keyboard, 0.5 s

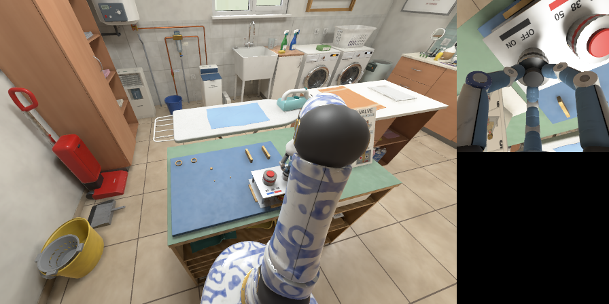R 262 539 476, 0 100 -1, -72 0 70, 25, tips 0 -21 146, 19 11 146, -17 9 146. Base. Camera 685, 0 68 73, 100 0 0

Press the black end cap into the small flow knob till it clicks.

> z14 thumb 0 -7 0 index 5 2 0 middle -7 5 0
